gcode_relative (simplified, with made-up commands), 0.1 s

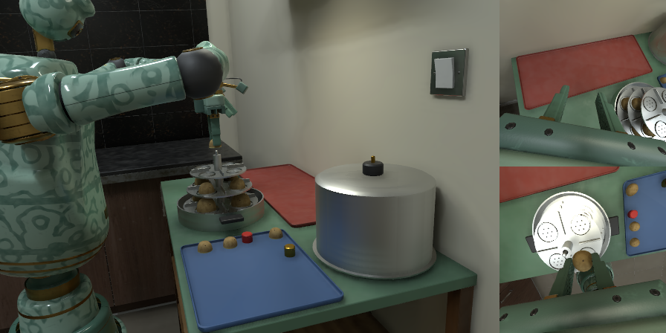R 454 7 227, 1 -1 -100, 1 -100 1, 30. L 569 297 267, 56 -30 -77, -48 -88 -1, 44. Base. Camera 279 -996 399, 25 94 -24, 96 -27 -6

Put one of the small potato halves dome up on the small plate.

T1 G91 G1 X-7.3 Y18.1 Z-5.0 A0.0 B0.0 C0.0 S0.0
